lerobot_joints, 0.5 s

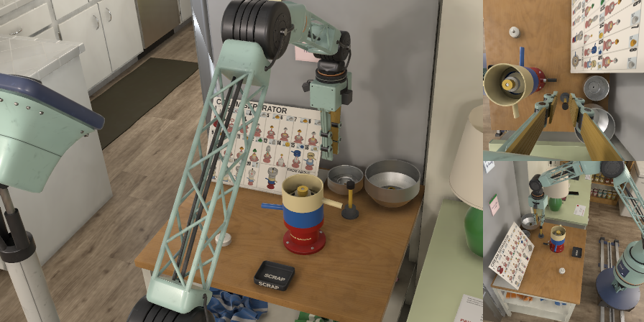R joints 32 40 82 0 60 -87, 770 -452 980, -2 2 -100, 82 -58 -2, 30. Torso joints 24. Base. Camera -825 -172 1992, 84 0 -54, -6 -100 -8
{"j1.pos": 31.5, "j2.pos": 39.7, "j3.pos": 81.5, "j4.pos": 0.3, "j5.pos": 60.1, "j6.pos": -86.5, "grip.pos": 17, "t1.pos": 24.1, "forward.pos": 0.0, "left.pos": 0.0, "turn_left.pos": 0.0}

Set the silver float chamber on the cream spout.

{"j1.pos": 32.2, "j2.pos": 51.1, "j3.pos": 70.9, "j4.pos": 0.2, "j5.pos": 58.0, "j6.pos": -106.8, "grip.pos": 14, "t1.pos": 24.1, "forward.pos": 0.1, "left.pos": 0.1, "turn_left.pos": 0.0}
